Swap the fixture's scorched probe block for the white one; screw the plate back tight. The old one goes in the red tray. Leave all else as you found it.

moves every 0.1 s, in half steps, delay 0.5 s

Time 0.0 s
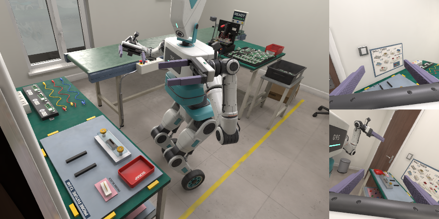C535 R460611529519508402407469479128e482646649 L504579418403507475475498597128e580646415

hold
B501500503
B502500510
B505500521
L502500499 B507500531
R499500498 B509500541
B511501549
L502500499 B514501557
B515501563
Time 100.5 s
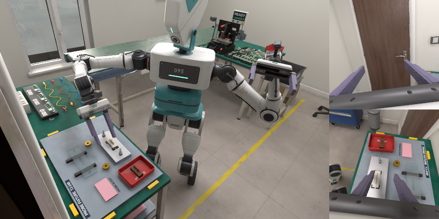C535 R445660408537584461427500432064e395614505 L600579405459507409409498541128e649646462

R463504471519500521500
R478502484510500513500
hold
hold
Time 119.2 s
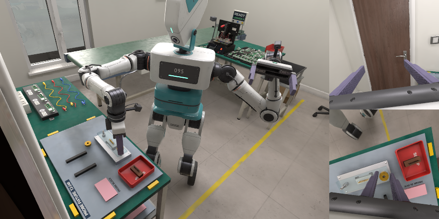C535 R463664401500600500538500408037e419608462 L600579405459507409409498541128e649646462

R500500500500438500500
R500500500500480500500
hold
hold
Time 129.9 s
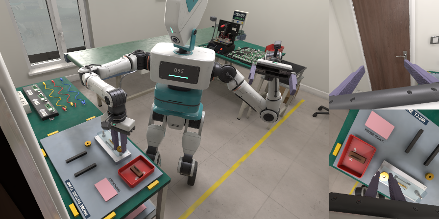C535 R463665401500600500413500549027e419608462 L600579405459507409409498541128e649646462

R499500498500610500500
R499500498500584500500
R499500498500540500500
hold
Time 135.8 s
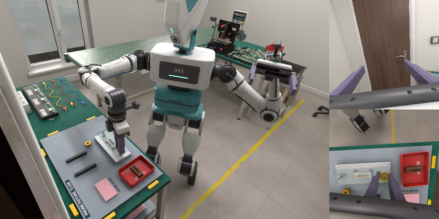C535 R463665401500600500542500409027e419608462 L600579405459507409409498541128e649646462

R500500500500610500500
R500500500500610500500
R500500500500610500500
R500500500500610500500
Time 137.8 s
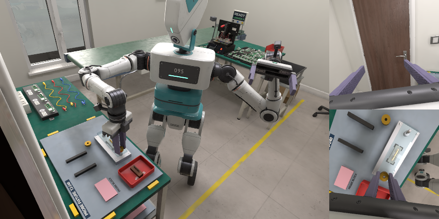C535 R463665401500600500551500586027e419609461 L600579405459507409409498541128e649646462

hold
R500500500
hold
R500500500500492500500
R500500500500454500500
R500500500500414500500
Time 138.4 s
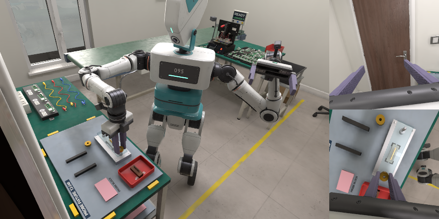C535 R463665401500600500555500583033e420609461 L600579405459507409409498541128e649646462

R500500500500398500500
R500500500500394500500
R500500500500394500500
R500500500500394500500
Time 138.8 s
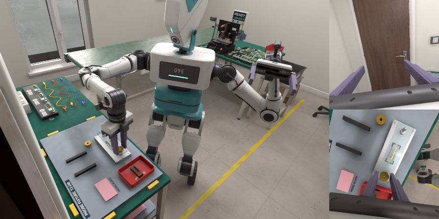C535 R463665401500600500553500585037e419609461 L600579405459507409409498541128e649646462

R500500500499394498500
R500500500499392498500
R500500500500392500500
R500500500500394500500
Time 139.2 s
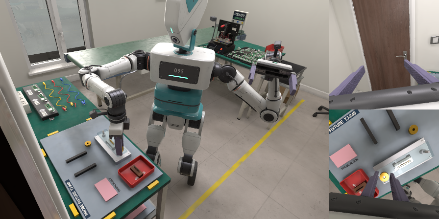C535 R463665401500600500484500599037e420609461 L600579405459507409409498541128e649646462

R500500500500394500500
R500500500500394500500
R500500500500394500500
R500500500500394500500
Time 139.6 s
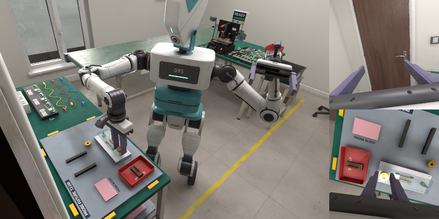C535 R463665401500600500417500555037e419609462 L600579405459507409409498541128e649646462

R500500500500394500500
R500500500499394498500
R500500500499394498500
R500500500500394500500
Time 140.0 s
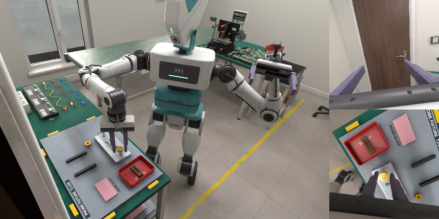C535 R463665401500600500403500477037e420609461 L600579405459507409409498541128e649646462

R500500500500394500500
R500500500500400500500
R500500500500438500500
hold
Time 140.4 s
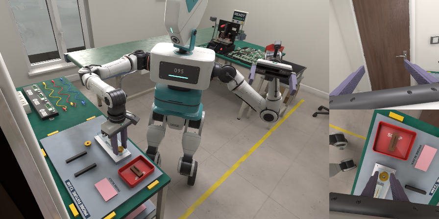C535 R463665401500600500450500414037e419609462 L600579405459507409409498541128e649646462

hold
R500500500500500500500
hold
R500500500500500500483
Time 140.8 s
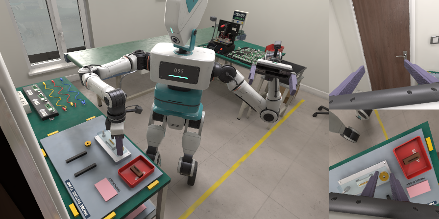C535 R463665401500600500527500404037e419609462 L600579405459507409409498541128e649646462

hold
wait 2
R500500500500508500500
R500500500500544500500e499490498
R500500500500580500500
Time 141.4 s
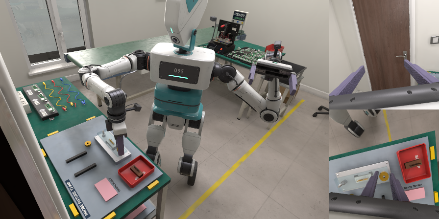C535 R463665401500600500535500406037e419609462 L600579405459507409409498541128e649646462

R500500500500598500490
R500500500500602500500
R500500500500600500500
R500500500500600500500
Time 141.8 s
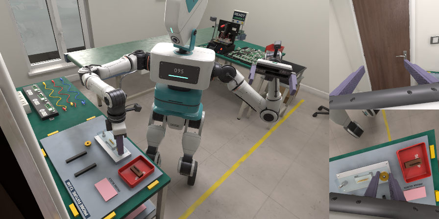C535 R463665401500600500529500404027e419609462 L600579405459507409409498541128e649646462

R502500499500602500500
R500500497500602500500
R499500498500600500500
R499500498500602500500
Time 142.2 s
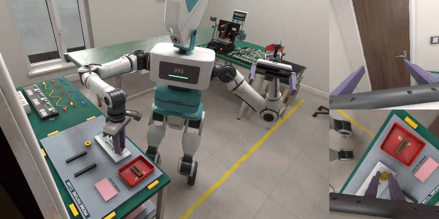C535 R463665401500600500457500410027e419608462 L600579405459507409409498541128e649646462

R499500498500602500500
R499500498500602500500
R499500498500602500500
R499500498500600500500
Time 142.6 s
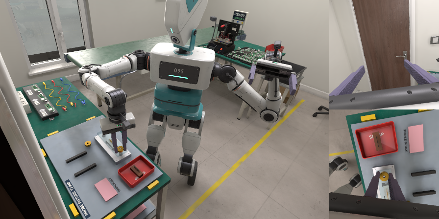C535 R463665401500600500406500466027e419608462 L600579405459507409409498541128e649646462

R499500498500600500500
R499500498500602500500
R499500498500602500500
R499500498500594500500
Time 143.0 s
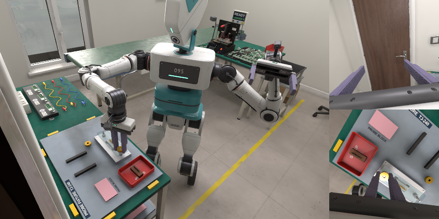C535 R463665401500600500409500542027e419609462 L600579405459507409409498541128e649646462

R499500498500558500500
R499500498500522500500
hold
hold
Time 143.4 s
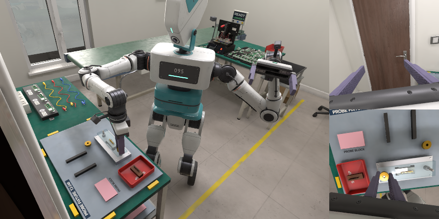C535 R463665401500600500464500593027e419609462 L600579405459507409409498541128e649646462

R497500500500502500515
hold
hold
hold
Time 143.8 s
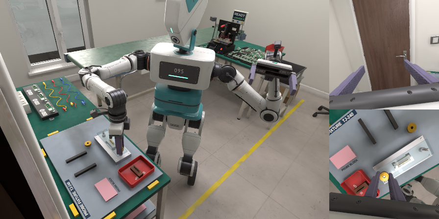C535 R463665401500600500498500600027e419610461 L600579405459507409409498541128e649646462

hold
R500500500
R503498500
R501482502500498500500
R496464501500492500500
R478454507500464500500
R458456517500432500500
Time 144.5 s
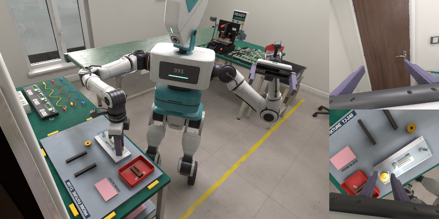C535 R462665401500600500499500600042e419610462 L600579405459507409409498541128e649646462

R444474522500412500500
R437492526500402500500
R437500526500396500500
R435500524501394502500
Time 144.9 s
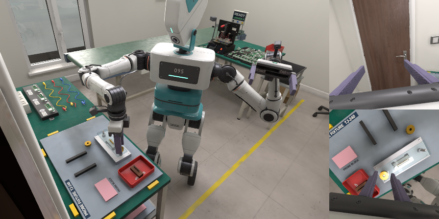C535 R462661401500600500497500600042e419608461 L600579405459507409409498541128e649646462

R435500524501394502500
R435500527500396500500
R435502527500396500500e473498543
R437502526501396502500e477492540
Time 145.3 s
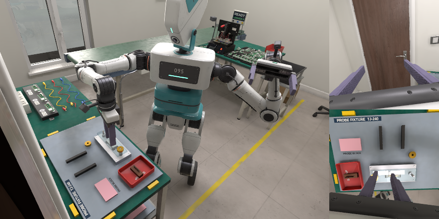C535 R451655406500600499439501579042e413606468 L600579405459507409409498541128e649646462

R440512523501400502500
R445526520500410500500
R464534512500442500500
R486536505500476500500
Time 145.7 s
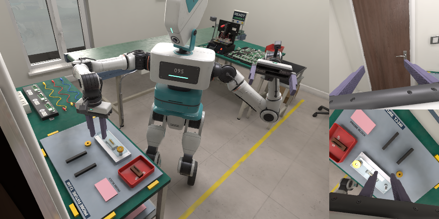C535 R436655411500600499401500511042e406606478 L600579405459507409409498541128e649646462

R498524501
hold
hold
hold
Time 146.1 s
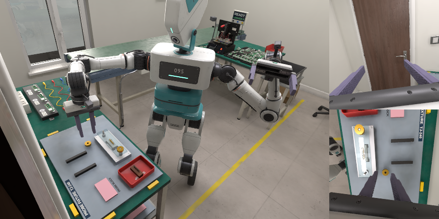C535 R423658417500600500420500440042e401607487 L600579405459507409409498541128e649646462

R500512500
R500526500
R500542500
R500550500
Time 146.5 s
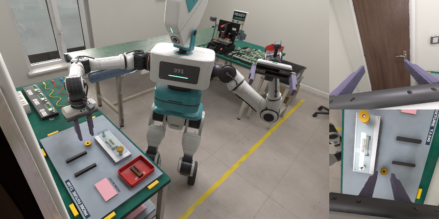C535 R421663417500600500427500432042e400608489 L600579405459507409409498541128e649646462

R500544500
R500532500
R500518500
hold
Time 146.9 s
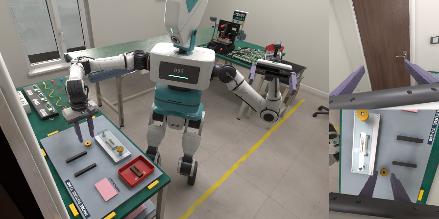C535 R421667417500600500427500432042e400609489 L600579405459507409409498541128e649646462

hold
hold
R500500500500500500478
hold
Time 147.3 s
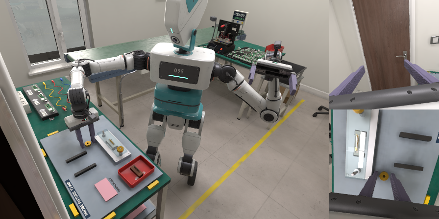C535 R421676417500600500427500432042e400613489 L600579405459507409409498541128e649646462

hold
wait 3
R500490500
R500472500500500500490
R503452500500494500500
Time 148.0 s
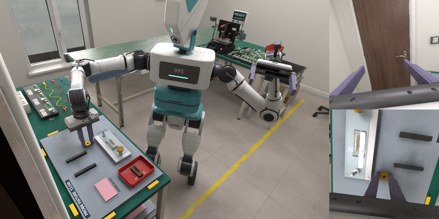C535 R421676417500600500426500432027e400613489 L600579405459507409409498541128e649646462

R505434504500484500500
R509434506500460500500
R516452511500428500500
R521470514501408502500
R519482515501402502500
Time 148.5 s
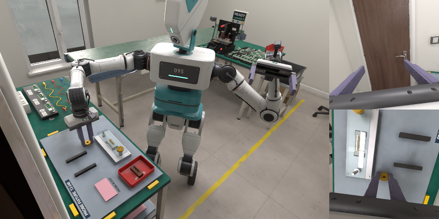C535 R421673417500600500426500432027e400612489 L600579405459507409409498541128e649646462

R522490516502400499500
R522496516502400499500e496496505
R521500514500402500500e496496505
R521498514500402500500e498496504
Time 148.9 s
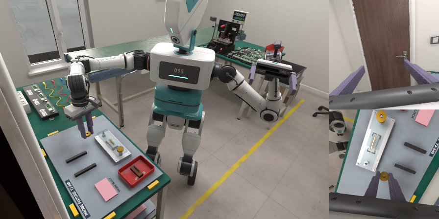C535 R423661419500600499452500412027e400608489 L600579405459507409409498541128e649646462

R522500516502400499500e497500502
R522500516502400499500e498500504
R522500516500402500500
R521500514500402500500
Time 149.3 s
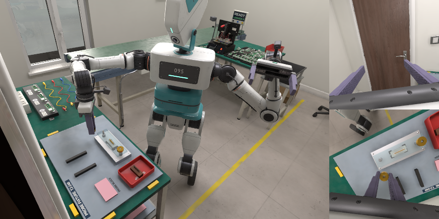C535 R428658422500600500526500403027e400607490 L600579405459507409409498541128e649646462

R518506514500412500500
R514516509500432500500
R509518506500458500500
hold
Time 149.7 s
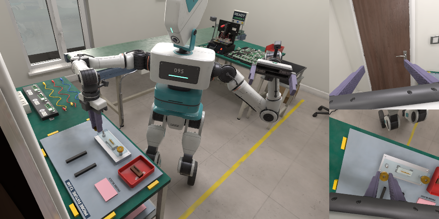C535 R433658426500600500585500448027e399607491 L600579405459507409409498541128e649646462

hold
R500500500500500500500
hold
hold
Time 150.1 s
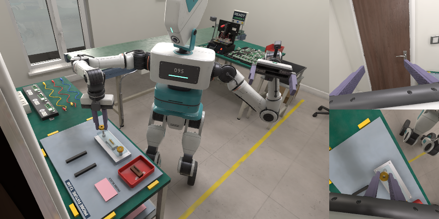C535 R437660428500600500599500510027e399608491 L600579405459507409409498541128e649646462

R500506500
R500512500
R500514500
R500512500
R500508500
hold
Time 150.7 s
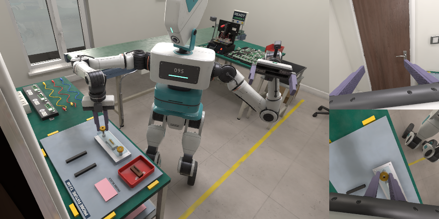C535 R437661429500600500598500518027e399609491 L600579405459507409409498541128e649646462

hold
R500502500499546498500
R500502500499592498500
R500502500500608500500e500498500
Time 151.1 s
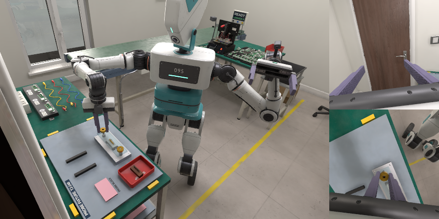C535 R437664429500600501598500518027e399610491 L600579405459507409409498541128e649646462

R500502500500610500500
R500502500500610500500
R500502500500610500500
R500502500500608500500e500498500
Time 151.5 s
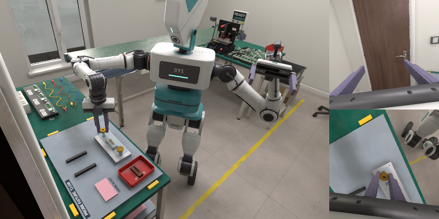C535 R437664429500600500600500504027e399610492 L600579405459507409409498541128e649646462

R500502500500608500500
R500502500500610500500
R500502500500610500500
R500502500500610500500e498492501
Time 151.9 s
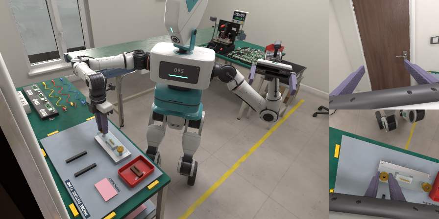C535 R437664429500600500570500428027e399610492 L600579405459507409409498541128e649646462

R500502500500610500500
R500502500500608500500
R500502500500608500500
R500502500500610500500
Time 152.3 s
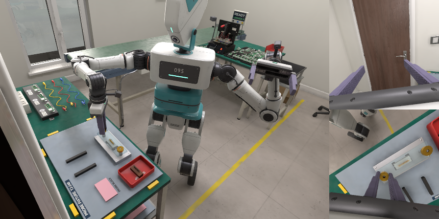C535 R437664429500600500494500400027e399610492 L600579405459507409409498541128e649646462

R500502500500610500500
R500502500500610500500
R500502500500610500500
R500502500500608500500
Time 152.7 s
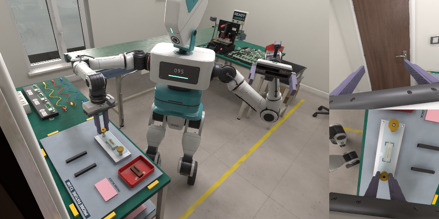C535 R437664429500600500422500438027e399609492 L600579405459507409409498541128e649646462

R500502500500608500500e500496500
R500502500500610500500
R500502500500610500500
R500502500500610500500
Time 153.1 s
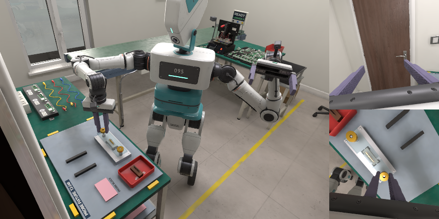C535 R437664429500600500401500517027e399609492 L600579405459507409409498541128e649646462

R500502500500610500500
R500502500500608500500e498492501
R500502500500600500500
R500502500500564500500
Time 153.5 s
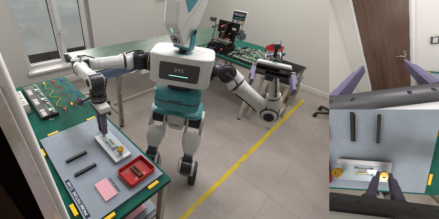C535 R437664429500600500446500584027e399609492 L600579405459507409409498541128e649646462

hold
hold
hold
R500502500500500500510
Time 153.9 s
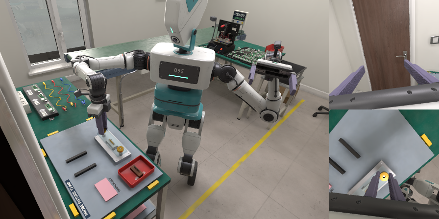C535 R437664429500600500527500596027e399609492 L600579405459507409409498541128e649646462

hold
hold
hold
R500498500500474500500
R500500500500430500500
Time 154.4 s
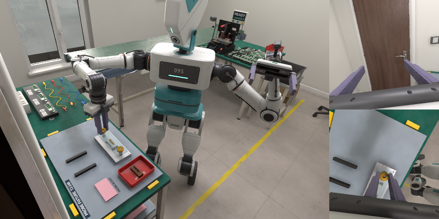C535 R437664429500600500553500585027e399609492 L600579405459507409409498541128e649646462

R500500500500400500500
R500500500500392500500
R500500500500390500500
R499500498500390500500
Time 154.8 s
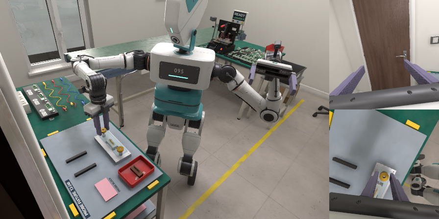C535 R437665429500600500553500585037e399609492 L600579405459507409409498541128e649646462

R499500498500392500500
R500500500500392500500e500496500
R500500500500390500500
R500500500499390498500
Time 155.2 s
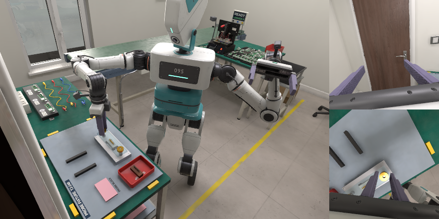C535 R437664429500600500489500599037e399609492 L600579405459507409409498541128e649646462

R500500500499392498500
R500500500500392500500
R500500500500390500500
R500500500500390500500e498492501
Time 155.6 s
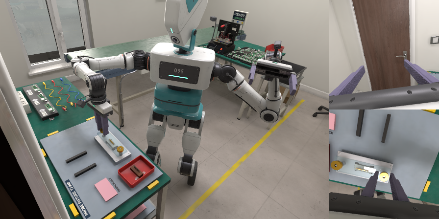C535 R437665429500600500419499559037e399609492 L600579405459507409409498541128e649646462

R500500500500392500500
R500500500500392500500
R500500500500390500500
R500500500500390500500
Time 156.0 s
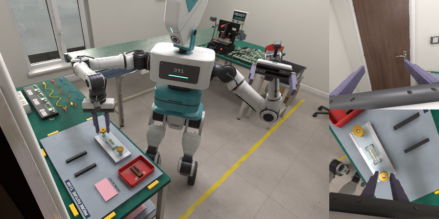C535 R437664429500600500402500479037e399610492 L600579405459507409409498541128e649646462

R500500500500390500500
R500500500500392500500
R500500500500392500500
R500500500500390500500e500496500
